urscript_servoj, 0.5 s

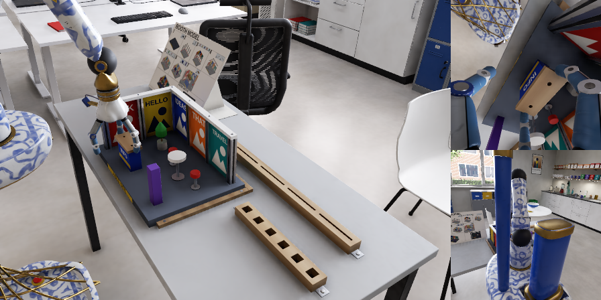R joints 17 22 -3 132 6 23 -26, 387 -108 106, 5 1 -100, 100 2 5, 113, tips 0 -64 148, 57 29 147, -59 30 146. Torso joints 575. Base. Camera 96 -1129 735, 46 71 -54, 84 -54 2
servoj([0.2956, 0.3885, -0.0443, 2.3060, 0.1019, 0.4083, -0.4542])
rq_move(53)
set_thumb([0.000, -0.064, 0.148])
set_index([0.057, 0.029, 0.147])
set_middle([-0.059, 0.030, 0.146])
set_torso([0.575])
set_base([0.000, 0.000, 0.0000])

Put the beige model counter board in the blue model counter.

servoj([0.2990, 0.4046, -0.0408, 2.3101, 0.1050, 0.3876, -0.4577])
rq_move(79)
set_index([0.046, 0.026, 0.148])
set_middle([-0.048, 0.027, 0.148])
